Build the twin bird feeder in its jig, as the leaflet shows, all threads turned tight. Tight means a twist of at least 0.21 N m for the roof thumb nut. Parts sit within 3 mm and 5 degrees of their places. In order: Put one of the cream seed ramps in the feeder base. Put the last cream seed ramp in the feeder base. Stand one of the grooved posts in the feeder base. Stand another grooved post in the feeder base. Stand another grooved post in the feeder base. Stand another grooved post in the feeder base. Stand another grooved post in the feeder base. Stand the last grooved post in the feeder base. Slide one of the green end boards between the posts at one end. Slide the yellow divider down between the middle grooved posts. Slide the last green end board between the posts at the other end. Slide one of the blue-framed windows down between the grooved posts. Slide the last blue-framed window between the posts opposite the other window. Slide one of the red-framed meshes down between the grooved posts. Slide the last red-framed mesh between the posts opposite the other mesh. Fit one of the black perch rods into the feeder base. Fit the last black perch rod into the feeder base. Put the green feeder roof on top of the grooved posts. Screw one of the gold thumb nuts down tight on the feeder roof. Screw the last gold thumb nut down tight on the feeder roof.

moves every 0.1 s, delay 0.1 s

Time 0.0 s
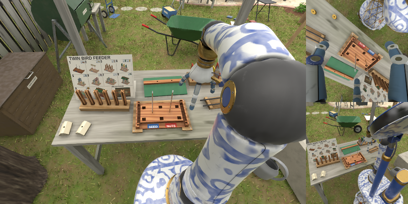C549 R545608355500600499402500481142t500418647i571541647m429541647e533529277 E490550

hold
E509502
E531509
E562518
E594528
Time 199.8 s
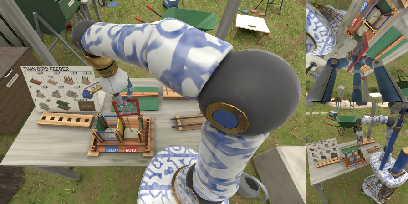C554 R472605326517598502491500600000t500489646i506504645m495504646e525529276 E500554

R496536492499504500500
R499527498
R500518499
R500512500
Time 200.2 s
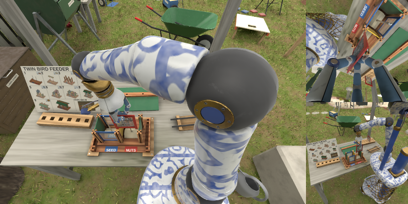C554 R470620321518598500499500600000t500489646i506504645m495504646e522530279 E500554

R500506500
hold
hold
hold
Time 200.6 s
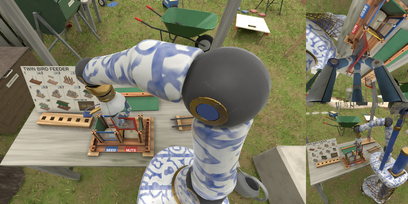C554 R469623321518598500499500600000t500489646i506504645m495504646e521531280 E500554

hold
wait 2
R500503501500501500500
R501506501
R501507500500501501500
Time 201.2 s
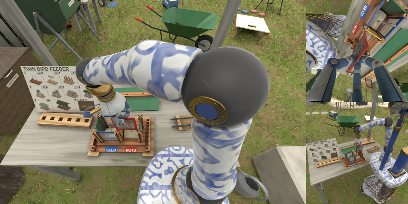C554 R469624321518598500500500600000t500489646i506504645m495504646e521531280 E500554

R500506500
R500505500
R500504500
R500502500
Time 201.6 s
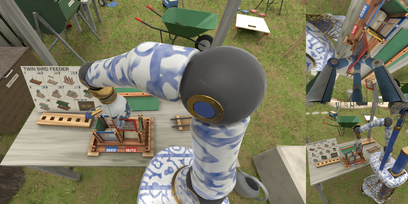C554 R470627321517599499501500600000t500489646i506504645m495504646e521531280 E500554

hold
hold
hold
hold
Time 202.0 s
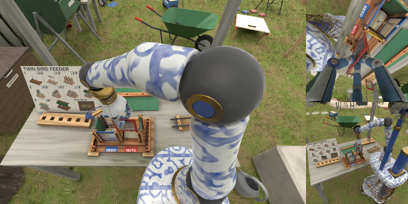C554 R470627321517599499501500600000t500489646i506504645m495504646e521531281 E500554

hold
R501507500
R501516500
R500528500
R500538500
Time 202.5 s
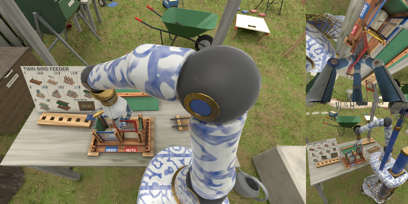C554 R470631321517599499501500600000t500489646i506504645m495504646e520532282 E500554

R500543500
R500542500
R500534500
R500525500
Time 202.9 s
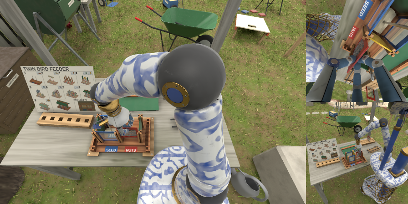C554 R470649321517598499501501600000t500489646i506504645m495504646e513536289 E500554

R500517499
R500511500
R500505500
hold
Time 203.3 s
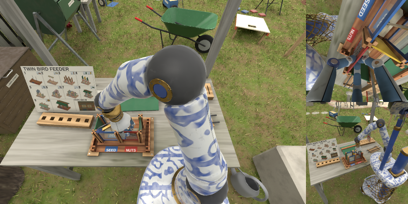C554 R470658321517599499501501600000t500489646i506504645m495504646e509539293 E500554

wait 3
Rt500508496i490494494m510494494
Rt500501500i499500500m501500500
Rt500499500i501500500m499500500
Rt500499500i501500500m499500500
Rt500498499i502500499m498500499
Rt500498499i502501499m498501499
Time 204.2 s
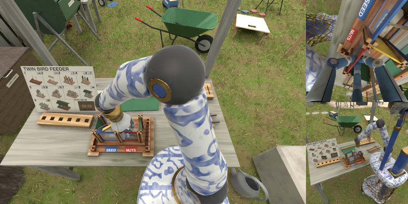C554 R469658321517599499501500600004t500487647i507505646m493505647e509539293 E500554

Rt500498499
hold
Ri503502501m496502501
Rt500501501i503502501m496502501
Rt500500501i503502501m496502501
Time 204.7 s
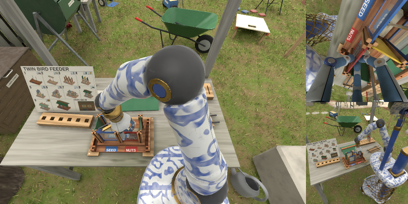C554 R470658321517599499501500600009t500484645i510506645m491506646e509539293 E500554

hold
Ri502501501
R501497500t500497500i503502501m497501500
R501491500
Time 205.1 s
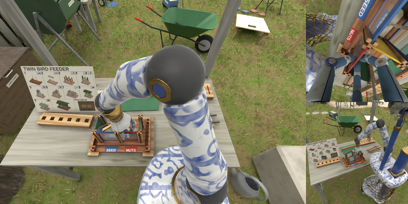C554 R470658321517599499501500600014t500485646i512508646m487508647e509539293 E500554

R500480500
R500468500
R501459501i501500500
R502452502500499499500
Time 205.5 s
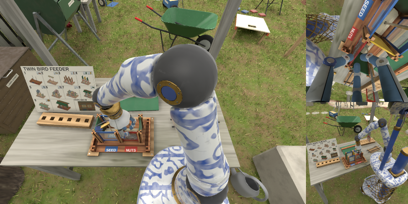C554 R470649321517599500501500600020t500482646i515509647m485509647e513536289 E500554

R508456508499496500500
R519467517498492500500
R529483526498488501500
R535498533498485501500
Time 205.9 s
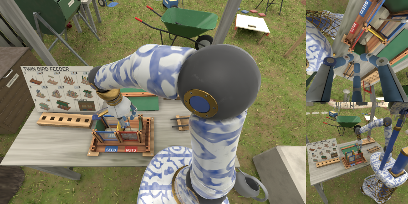C554 R474631325516599500494501600020t500482646i516509647m485509647e521531282 E500554

R540508537498483501500
R543512539498482501500
R545512540498481501500
R545512541498481502500
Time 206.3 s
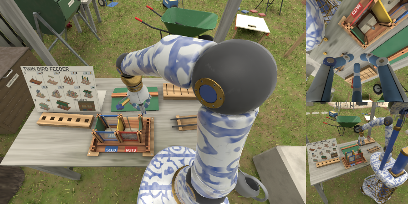C554 R491633341513599500469505595020t500482646i516509647m485509647e526531285 E500554

R545512542498481502500
R545512541499481501500
R545512541499481501500
R545512541499480502500
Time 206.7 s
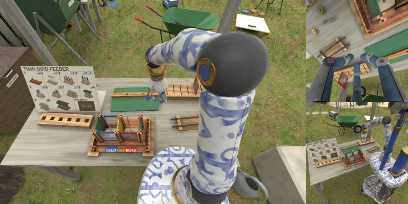C554 R511639359510599499443507582020t500482646i516509647m485509647e530534295 E500554

R544512541499480502500
R544512541500481502500
R544512541500481502500
R545512541500480501500
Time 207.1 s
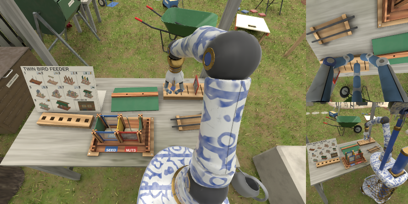C554 R530644377507600499421506562020t500482646i516509647m485509647e538541308 E500554

R545512542500480501500
R544512542500481502500
R543513541500481502500
R543513541501481501500
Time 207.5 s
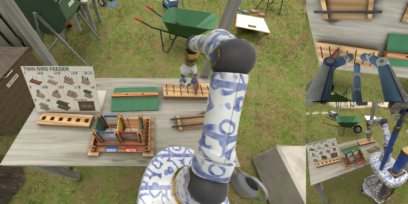C554 R550649396503600499407504536020t500482646i516509647m485509647e549553322 E500554

R540511539501482501500
R535510533501484501500
R526508525501488501500
R515505517501492501500
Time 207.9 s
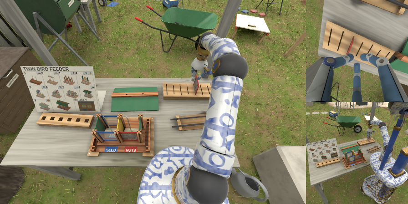C554 R568654412501600499400501509020t500482646i516509647m485509647e559572334 E500554

R508502509501496500500
R503501503
R500500501
hold
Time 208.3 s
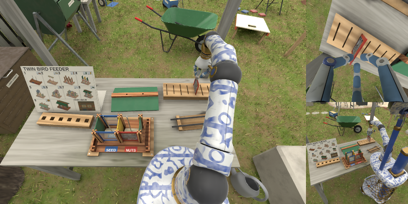C554 R573656417500600500400500501020t500482646i516509647m485509647e561580337 E500554

hold
hold
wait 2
R499503497
R499508495
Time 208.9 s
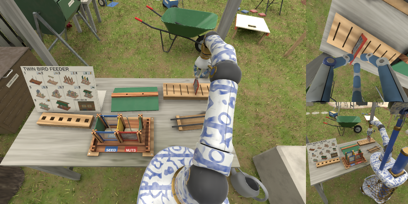C554 R573656417500600500400500502020t500482646i516509647m485509647e561580337 E500554

R500513496
R500517498
R500516499
R500511500
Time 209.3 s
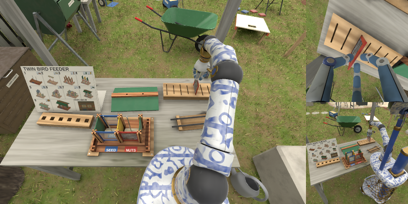C554 R572661415500600500400500502020t500482646i516509647m485509647e562580337 E500554

R500505500
hold
hold
hold
hold
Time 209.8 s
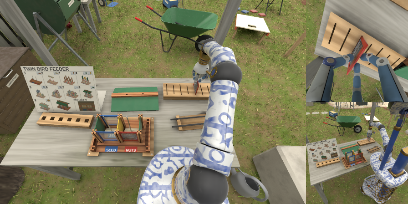C554 R572664415500600500400500502020t500482646i516509647m485509647e562581337 E500554

Rt500504500i495497500m505497500
hold
Rt500504501i495497500
Rt500504500i495497499m505497499
Rt500505500i495497500m505497500
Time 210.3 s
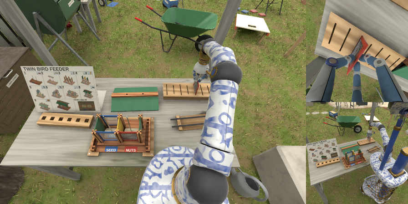C554 R572664415500600500400500502010t500486647i511506647m489506647e562581337 E500554

Rt500506500i495497500
Rt500500499i499499500m505497500
Rt500504498i495497497m505497497
Rt500511494i487492491m512492491
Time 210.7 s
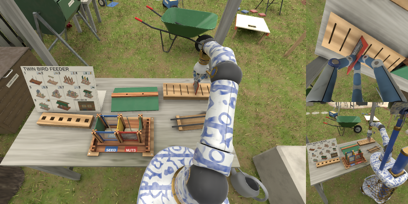C554 R572664415500600500400500502005t500487647i508505648m493505648e562581337 E500554

Rt500518491i481488486m518489486
Rt500518490i479487485m519487485
Rt500518490
Ri481487485
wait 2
R500493500
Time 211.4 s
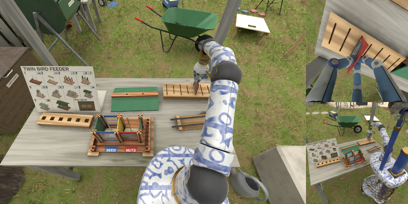C554 R572664415500600500400500502000t500490646i505504646m494504646e562581337 E500554

R500485500
R499475499
R497468497500499500500
R488468491500494500500
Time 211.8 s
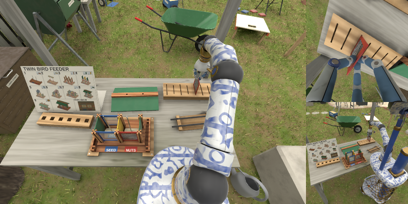C554 R572658415500600500400500502000t500490647i505504646m494504646e561578336 E500554

R477472484500490500500m520488485
R466478476499485500500
R458483470499481500500
R452484466499479501500
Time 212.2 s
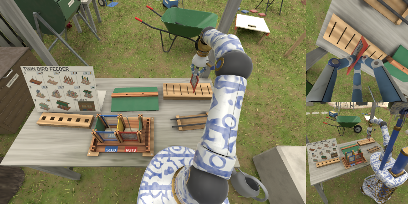C554 R563646409501600500401501487000t500490647i505504646m494504646e558564329 E500554

R449483464499478501500
R448483463499478500500
R448484463499477500500
R448484464499477501500
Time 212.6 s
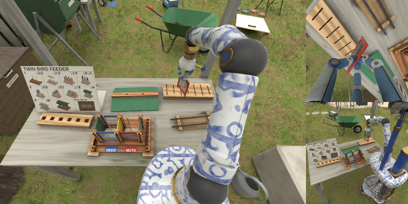C554 R541639393501600501411501455000t500490647i505504646m494504646e551548317 E500554

R448483464499477501500
R448483464499477500500
R447483464499478500500i482486486
R448484464499478501500
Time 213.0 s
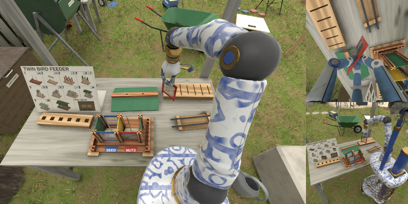C554 R518632377501600501432501427000t500490647i505504646m494504646e544539305 E500554

R448484464499477501500
R448483463499477500500
R448483463499477500500
R449484465499478501500
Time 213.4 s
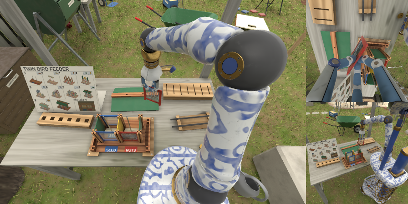C554 R496624360501600501461501408000t500490647i506504646m495504646e538534296 E500554

R452485467499479501500
R460488473499483500500
R470492479499487500500
R482502487499492501500
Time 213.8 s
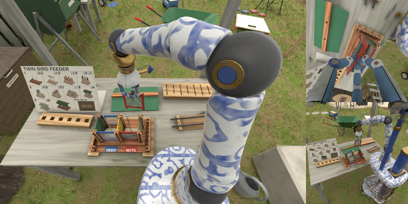C554 R475618346501600501491501400000t500490647i506504646m495504646e533533293 E500554

R491512494500496501500
R497514498
R499511499
R500506500
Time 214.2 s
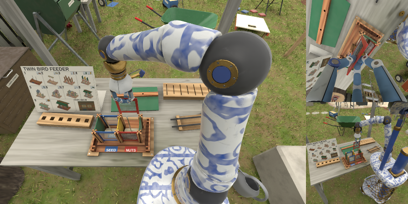C554 R470621342501600501500501400000t500490647i506504646m495504646e531534294 E500554

hold
hold
R501500500
hold
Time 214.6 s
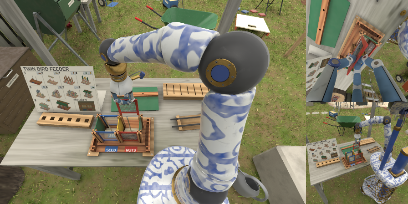C554 R470623342501600501499501400000t500490647i506504646m495504646e531534295 E500554

hold
hold
R499503499
R499506499500500499500
R499507500
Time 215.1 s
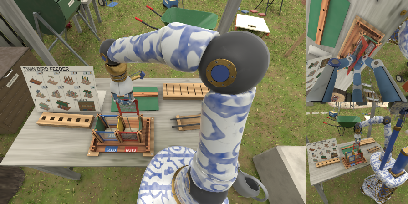C554 R470624342501600501499501400000t500490647i506504646m495504646e531534295 E500554

R500506500
R500505500501501500500
R500504500
R500503500500500500500i483486486
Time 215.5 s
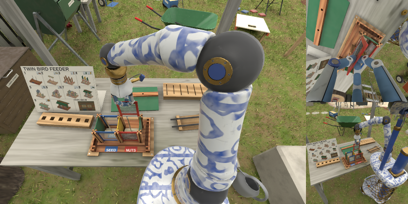C554 R469627342502600501499501400000t500490647i506504646m495504646e530535297 E500554

hold
hold
hold
hold
R500507500
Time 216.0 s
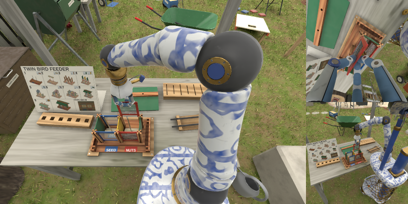C554 R469628342502600501499501400000t500490647i506504646m495504646e530535297 E500554

R500516500
R500527500
R500537500
R500543500
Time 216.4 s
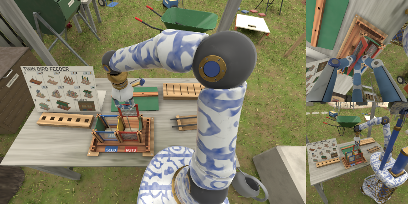C554 R469635342502600501499501400000t500490647i506504646m495504646e529537300 E500554

R500543500
R501534499
R501525499
R500517499
